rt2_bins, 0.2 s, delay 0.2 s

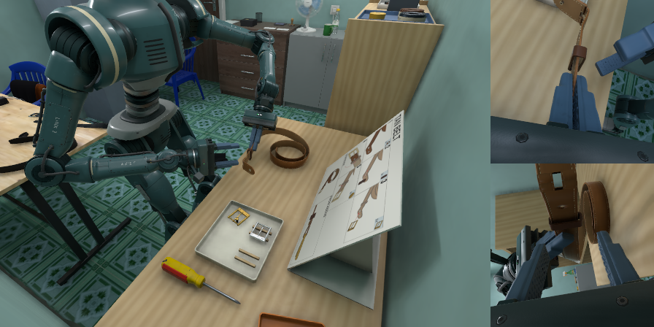R 372 -75 87, 77 63 -10, -1 -15 -99, 53. L 416 -23 95, 3 -76 -65, -100 -5 1, 3. Base. Camera 650 -655 568, -30 72 -63, 92 38 -1

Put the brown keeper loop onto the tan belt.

0 132 117 127 73 133 111 133 132 136 128 128 128 128 255 128 128 128
